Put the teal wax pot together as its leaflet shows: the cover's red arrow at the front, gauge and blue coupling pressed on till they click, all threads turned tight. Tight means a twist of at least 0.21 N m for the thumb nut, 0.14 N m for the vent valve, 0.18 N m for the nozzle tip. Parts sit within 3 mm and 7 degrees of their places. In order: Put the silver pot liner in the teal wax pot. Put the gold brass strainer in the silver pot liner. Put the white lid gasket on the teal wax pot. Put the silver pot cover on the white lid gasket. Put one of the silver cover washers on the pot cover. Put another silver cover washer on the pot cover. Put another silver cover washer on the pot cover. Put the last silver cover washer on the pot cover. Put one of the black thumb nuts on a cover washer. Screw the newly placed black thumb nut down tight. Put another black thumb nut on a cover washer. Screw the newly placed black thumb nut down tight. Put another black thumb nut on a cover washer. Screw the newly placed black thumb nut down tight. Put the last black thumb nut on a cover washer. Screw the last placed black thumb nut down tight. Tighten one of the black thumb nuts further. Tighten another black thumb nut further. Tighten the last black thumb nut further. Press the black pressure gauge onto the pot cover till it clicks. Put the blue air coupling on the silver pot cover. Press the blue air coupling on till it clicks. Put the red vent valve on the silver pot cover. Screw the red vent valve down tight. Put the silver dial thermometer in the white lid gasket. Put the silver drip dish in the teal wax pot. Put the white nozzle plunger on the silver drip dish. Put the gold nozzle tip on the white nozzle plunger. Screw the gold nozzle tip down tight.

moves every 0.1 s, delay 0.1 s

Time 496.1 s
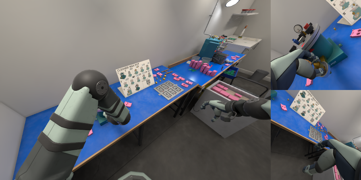C542 R598606316501600500491500600064t513501605i520578606m506578606r492534556e625558230 L454646334490599514567517428017t514476604i521447606m505445606r492463547e468540296

L499501498497541506500e474488499
L498501498497533505500t499484495m500514493e473489498
L498500498497529505500
L498500499497529504500
L497500499497529504500
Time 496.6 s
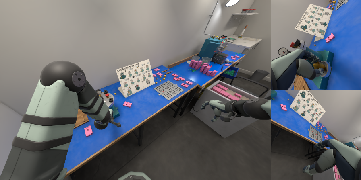C542 R598607316501600500491501600064t513501605i520578606m506578606r492534556e625559230 L454646334490599514500514401017t513476604i521447605m505445606r492463547e451534295

L497500498498528504500
L497500498498530504500
L497500499496537505500
L497501498495544507500
L497501498496548507500
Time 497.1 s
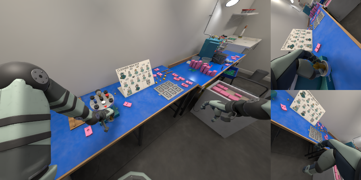C542 R598606316501600500491501600064t513501605i520578606m506578606r492534556e625559230 L455646333490599513444506418017t512477604i521448605m505445606r492463547e428534292

L497502499495550507500
L498502499494551508500
L498502500495550508500
L497501500496534505500
L497501500498514502500t500480494i498506498m500510495
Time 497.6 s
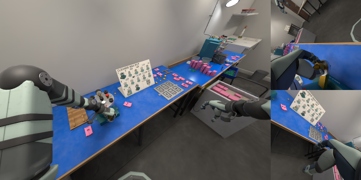C542 R598606316501600500491500600064t513501605i520578606m506578606r492534556e625559230 L455646333490599514401490497017t513479605i520450605m505447604r492463547e430537295

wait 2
Lt500488497i499504499m500506498
Lt500498500i500501500m500501500
Lt500501500i501500500m499500500
Li500499500m500499500
Lt500501500m500499500
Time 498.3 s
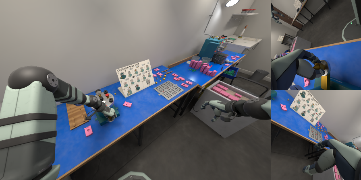C542 R598606316501600500491500600064t513501605i520578606m506578606r492534556e625559230 L455646333490599513401489509020t513481605i520449605m505446604r492463547e431538296

Li500499500m500499500
Lt500504500i500496500m500496500
Lt500506500i500489500m500491501r500502503
Lt500508499i500484499m500486500r500501504
Lt499509500i500484500m500487501r500501504
Lt499510499i500488500m500488500r500501505
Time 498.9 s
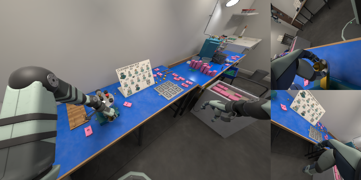C542 R598606316501600500491501600064t513501605i520578606m506578606r492534556e625559230 L454647333490599513401489509039t513487605i520435605m505435605r492465550e431538296

Lt500511500i500490501m500489501r500501504
Lm500493500r500501504
Lt500505500
hold
hold
L502500499
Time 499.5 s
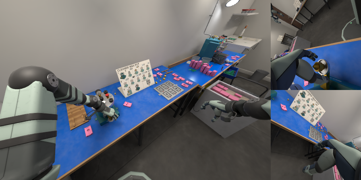C542 R598606316501600500491501600064t513501605i520578606m506578606r492534556e625559230 L454647333490599513401489509064t513499605i520423606m506423605r492466555e431538296

L510501499
L516501499
L516500499
L512499500
L508499503
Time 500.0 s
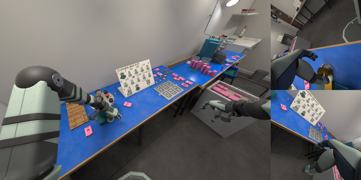C542 R598606316501600500491501600064t513501605i520578606m506578606r492534556e625559230 L460647333490599513401488509068t513503604i520423606m506423605r492466555e434538296

L507499505t499494501
L510499504t498492501
L512499501t498490501
L513499498t500488501
L511499493t503488501
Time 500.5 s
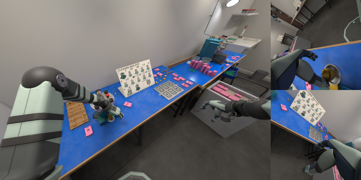C542 R598606316502600499491501600064t513501605i520578606m506578606r492534556e626559230 L464647336490599514401488509069t508504603i520423606m506423605r492466555e437539297

L507499489t506489501
L502499487t507493501
L497500488t508497501
L493500491t506501501
L491500495t503503500
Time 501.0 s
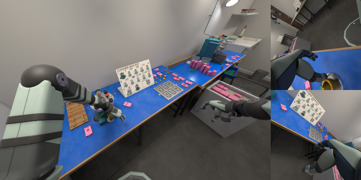C542 R598606316501600500491500600064t513501605i520578606m506578606r492534556e625559230 L466647331490599514401489509055t513491605i520423606m506423605r492466555e438538297

L489501497t502507500
L489501500t501510500
L488501504t500513500
L489501509t497515499
L493501512t493515498
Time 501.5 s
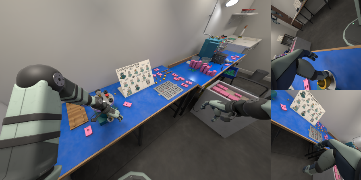C542 R598606316501600500491500600064t513501605i520578606m506578606r492534556e624559231 L462647331490599513401489509057t521492605i520423606m506423605r492466555e435538297

L499500512t491513498
L504499511
L508499507t488501500
L511499502t488497500
L512498498t490493500
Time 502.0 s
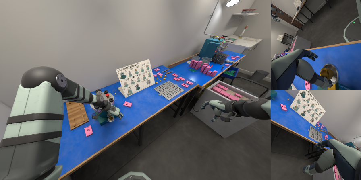C542 R598606316502600499491501600064t513501605i520578606m506578606r492534556e625559230 L463648335489599513401488509075t514510603i520423606m506423605r492466555e437540297

L511498494t495490501
L507499491t501490501
L504499489t505492501
L499500488t508493502
L495500489t511496502
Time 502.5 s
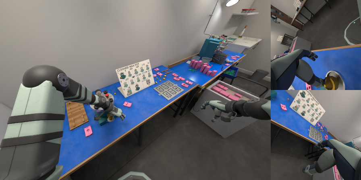C542 R598607316501600500491501600064t513501605i520578606m506578606r492534556e625559230 L467647333490598514401488510063t502498603i520423606m506423605r492466555e438538297

L490501491t513499502
L488501494t514504501
L486502499t513509500
L486502504t510513500
L488502508t505516500
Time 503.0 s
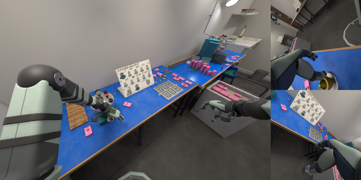C542 R598606316501600500491500600064t513501605i520578606m506578606r492534556e624559230 L463647331490599514401489510051t518486604i520423606m506423605r492466555e436537297

L493502510t498517499
L499501511t496515498
L504500510
L507498507t492504500
L509498503t488498501
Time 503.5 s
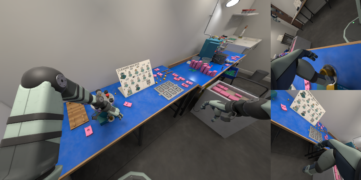C542 R598606316501600500491501600064t513501605i520578606m506578606r492534556e625558230 L462648335490599513401488509074t525509602i520423606m506423605r492466555e436540298

L511498499t488495501
L513498496t488490502
L513498493t488486501
L512498490t491483502
L510497487t498481502e499497498
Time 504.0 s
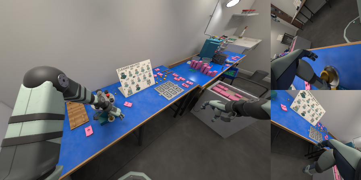C542 R599606316502600499491501600064t513501605i520578606m506578606r492534556e626559230 L465648334490598514401488509075t505510602i520423606m506423605r492466555e439539297

L504498486t507485502
L495499488t512490502
L489501492t513496502
L486502498t514502502
L486503503t515508502
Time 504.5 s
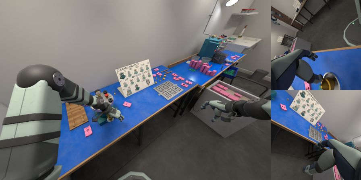C542 R598607316501600500491500600064t513501605i520578606m506578606r492534556e624559230 L464647331490599514401489510050t503485603i520423606m506423605r492466555e436538296

L488503506t514515501
L490504508t513521501
L492505508t512526500
L494506507t508530499
L496506506t504533498
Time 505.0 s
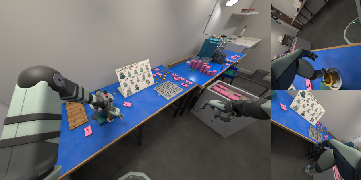C542 R597607316501600500491500600064t513501605i520578606m506578606r492534556e623558231 L463646335490599514401489510046t519481604i520423606m506423605r492466555e434539297

L498504505t501533497
L498499505500499500500t497533495
L492495504t495531494
L479493499t494529493
L468492494t493529493
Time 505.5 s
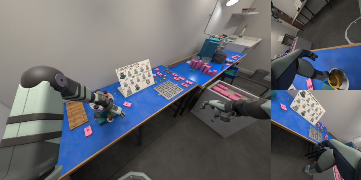C542 R598607316501600499491501600064t513501605i520578606m506578606r492534556e624558230 L465646336491599514401490509055t518491606i520423606m506423605r492466555e436539297

L465494488t501523493
L476495492t499493501
L489498497t498484504
Lt499484505
Lt499490503
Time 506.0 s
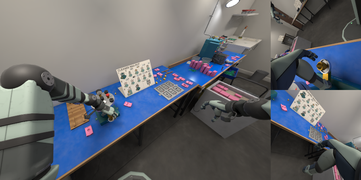C542 R598606316501600500491500600064t513501605i520578606m506578606r492534556e625559230 L454643334490599514401489509071t513507603i520423606m506423605r492466555e431536294

Lt500495501
Lt500497500
hold
L498500498
hold
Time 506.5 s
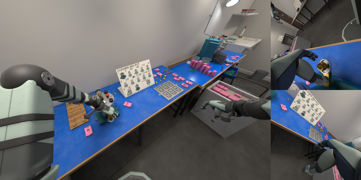C542 R598606316501600500491500600064t513501605i520578606m506578606r492534556e625559230 L454643333490599514401489509064t513499605i520423606m506423605r492466555e431536294

hold
hold
hold
L499499498502478497500t500497500i500501500m500503500
L500499498505455494500t500494500i500505500m500506500
L500499497506448492500t500490500i500508500m500509500
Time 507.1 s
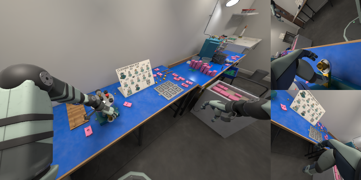C542 R598607316501600500491501600064t513501605i520578606m506578606r492534556e625559230 L454644333490599513401490495063t513498604i520423606m505423605r492466555e429535293

L499499498506448492500t500489500i500511500m500511500
L499499500506450493500t500489500i500511500m500511500
L500499501505453493500t500496500i500504500m500505500e518496503
L500499501505459494500t500497500i500504500m500504500e517499505
L500499501504467496500i499503500m500501500e523501506
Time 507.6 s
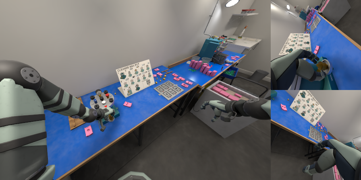C542 R598606316502600500491501600064t513501605i520578606m506578606r492534556e625559230 L454644333490599513449506414036t513485605i520436606m505437605r492466555e429531290

L500499500503470496500t501489498i499508498m500506498r500500499
L500500499503471495500t500499500i500502500m500501500r500501500
L501500500504471496500i500499500
L501500500503470496500t499504501i500497501r500500501e549511506
L500500500503469496500i500499500e527515508
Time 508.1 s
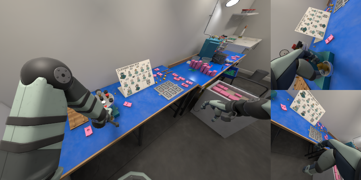C542 R598606316502600500491501600064t513501605i520578606m506578606r492534556e625558230 L454643333490599514506515401029t513481604i520440605m505440605r492467555e450532293

L498500500504462495500
L497500500505453493500e528517505
L496499500506448493500m499498500
L497500500505448493500
L498502499503464495500
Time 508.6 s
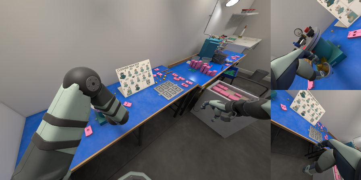C542 R598606316501600500491500600064t513501605i520578606m506578606r492534556e624558230 L454644334490598514575517436032t512484605i520439605m505439605r492466556e464540296

L499504499501485498500
L499506499
L499506499
L499504499
hold
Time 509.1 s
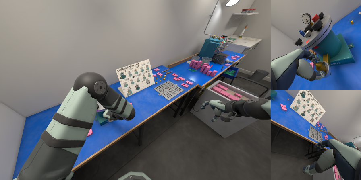C542 R598606316501600500491501600064t513501605i520578606m506578606r492534556e625558230 L454646334489598514592515464033t512484605i520439605m505438605r492466556e467545298

hold
L499500499
hold
hold
L500500499
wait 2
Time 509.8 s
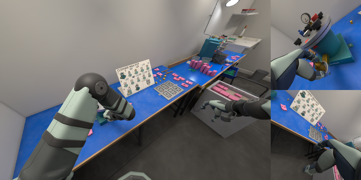C542 R598606316501600500491501600064t513501605i520578606m506578606r492534556e625558230 L454647334489598514592515464033t512484605i520439605m505438605r492466556e467545298

Lt500498500i500501500
Lt500495500i500504500m500504500
Lt500494500i500505500m500505500
Lt500494500i500505500
Lt500495500i500505500m500505500
Lt500495500i500500499m500503500
L499500499t500496499i500502499m500502499r500500499
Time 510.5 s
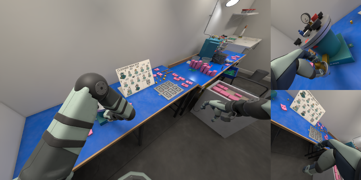C542 R598606316501600500491501600064t513501605i520578606m506578606r492534556e625558230 L454647334489598514592515464022t512477605i520443605m505443606r492466556e467545298

Lt501492498i499504499m500503499r500500498
L499500499500501500500t501491497i499505499m500504498r500500497
L499500499499515502500i499506499
L499500499497535505500m500505499r500500498
L500500499496547506500r500500498
L499500499495549507500t499492498m500505499r500500498
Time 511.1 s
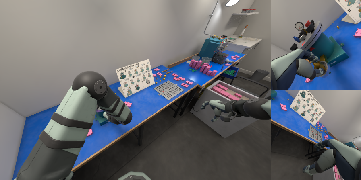C542 R598606316501600500491501600064t513501605i520578606m506578606r492534556e624558230 L454647334489598514573517434019t514476604i520445605m505443605r492466553e466543297

L499499499496545506500t499492498r500500498
L499499499497539505500t499491498m500506498r500500498e470486498
L498500499497535505500t499489497i500505499r500500498e476485494
L498500498496533505500r500499498e480486493
L498500498496532505500t498489497r500499498e479490495
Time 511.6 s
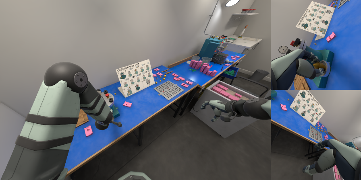C542 R598606316501600500491501600064t513501605i520578606m506578606r492534556e625558230 L454647333490598514503514401019t514476604i520445605m505443606r492466550e455536295

L498500499497531504500t498490497m500506497e478496498
L498500499497533504500
L498499499496537505500m500507497r500499499
L498499499496540505500
L499500499495545506500
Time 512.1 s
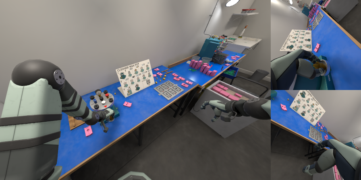C542 R598606316501600500491501600064t513501605i520578606m506578606r492534556e625558230 L454646333490598514442506419018t514475604i520445605m505443605r492465548e440533294

L499500499495545506500
L499500499497529504500
Lt496490497m500505498
hold
Lt494490497m501504499
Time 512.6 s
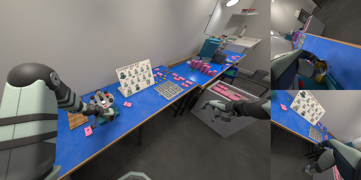C542 R598606316501600500491501600064t513501605i520578606m506578606r492534556e625559230 L454647333490598514410497458018t516476604i520446605m505445604r492464547e435535294

L499500499499504501500t494486495i499506498m501506498
L499500499497523504500t496476490i498511496m500511495r500500501
L499500500496540506500t499467484i497516494m500516493
L498500500497530504500r500499500
Lt497467484r500500499
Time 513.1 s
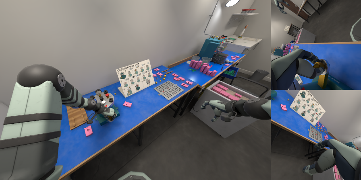C542 R598606316501600500491500600064t513501605i520578606m506578606r492534556e625559230 L454647333490598514401491494016t518475604i519446605m505445604r492464548e437537296

L499500498499502501500t494468484
Lt493468484
L499500498500501500500
Lt492468483
hold
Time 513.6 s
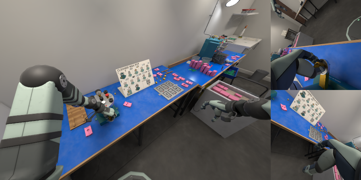C542 R598606316501600500491501600064t513501605i520578606m506578606r492534556e625559230 L454646333490599514400491498016t519474604i519446605m505445604r492464547e437538297

L499500498499504501500
L499500499497523504500t490468483
L499500500496540506500
L499500500497530505500
L498500500498512503500
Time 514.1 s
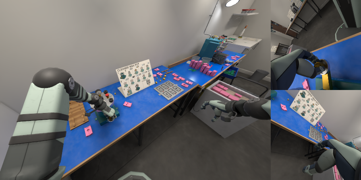C542 R598606316501600500491501600064t513501605i520578606m506578606r492534556e625559230 L454646333491599514407486534016t521474604i519446605m505446604r492464547e440541299

Lt486468483m500514494
hold
L498500499500504501500
L498500500498519503500
L498499501497532505500
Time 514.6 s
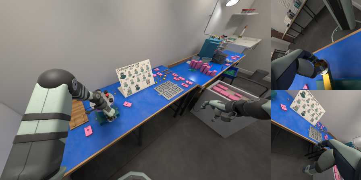C542 R598606316501600500491500600064t513501605i520578606m506578606r492534556e625559230 L454646334491599514411486544015t522474604i519445605m504446604r492464547e442543300

L498499500498524505500
L498500500499510503500
Li499518493m502514493
L497499499
Lt486477489i499514495m501511495
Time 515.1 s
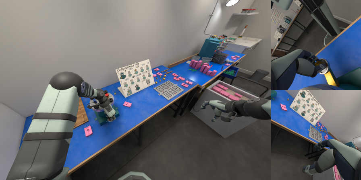C542 R598606316501600500491501600064t513501605i520578606m506578606r492534556e625559230 L454646334491599514426484566012t526471603i520445605m503447604r492464547e446546302

Lt495493498i498504499m501504499
Lt500501500i498499500m500499500
Li498498500
Lt499502500i499499500
Li499499500m500499500
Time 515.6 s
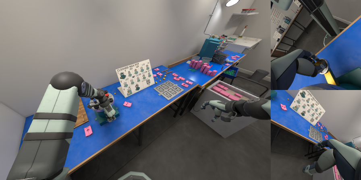C542 R598606316501600500491501600064t513501605i520578606m506578606r492534556e625559230 L454646334490599513427484567015t527472603i519443605m502446604r492464547e446546302

Lt499504500i500497500m500497500
Lt495511501i500493500m501493500r500501502
Lt491510502m502491501r500502505
Lt489507502i501497500m503493501r500502505
Lt491503501i501501500m502498501r500501505
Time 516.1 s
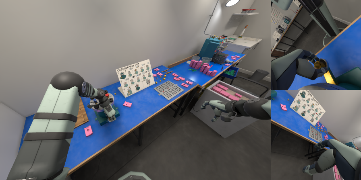C542 R598606316501600500491501600064t513501605i520578606m506578606r492534556e625559230 L454646334490599513427483567032t521481604i519436605m504437605r492466550e447546302

Lt494501500m501502500r500500504
Li500502500r500500503
Lr500500502
Lt499500500
hold
L500496499
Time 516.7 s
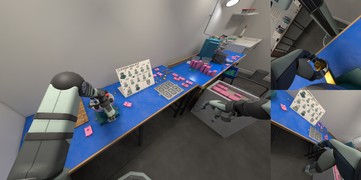C542 R598606316501600500491501600064t513501605i520578606m506578606r492534556e625559230 L454646334490599513427483567032t513483604i520438605m505438605r492466555e447546302

L500490498
L500482497
L500476496
L500468497
L499464497500499500500
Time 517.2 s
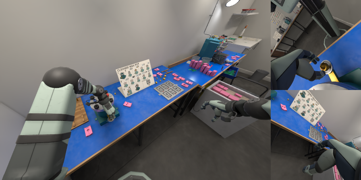C542 R598606316501600500491501600064t513501605i520578606m506578606r492534556e625559230 L454637333490599514427483567032t513483604i520438605m505438605r492466555e447541299

L496464498499495499500
L491468499498492498500
L486476499498488498500
L482482499498484498500
L481485498497482497500
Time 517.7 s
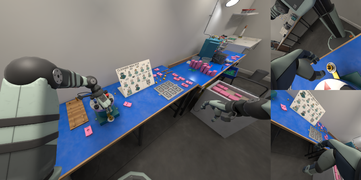C542 R598606316501600500491501600064t513501605i520578606m506578606r492534556e625558230 L450621333490599510418486555032t513483604i520438605m505438605r492466555e441531292

L481486498497482497500
L481486498498483497500
L481485498498483497500
L481486498498482497500
L481486498499482496500
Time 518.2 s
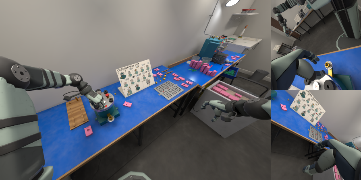C542 R598606316501600500491501600064t513501605i520578606m506578606r492534556e625559230 L440613332494600502403493524032t513483604i520438605m505438605r492466555e427527285

L482486498499483496500
L483488498499485497500
L488491498499489498500
L492494498499493499500
L496497499500496499500
